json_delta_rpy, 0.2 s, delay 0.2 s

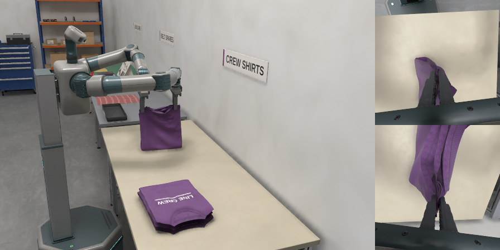R 686 -106 1078, 10 24 -96, 11 96 25, 9. L 459 -80 1078, 3 25 -97, 11 96 25, 8. Base. Camera -252 -2199 1750, 42 85 -33, 90 -44 1

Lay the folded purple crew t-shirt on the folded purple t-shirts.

{"right": {"position": {"x": -12.0, "y": -1.3, "z": 15.2}, "rotation": {"roll": 2.8, "pitch": -0.3, "yaw": 1.1}, "grip": 0.04}, "left": {"position": {"x": -12.4, "y": -4.9, "z": 15.6}, "rotation": {"roll": 3.1, "pitch": -0.4, "yaw": 1.1}, "grip": 0.05}}
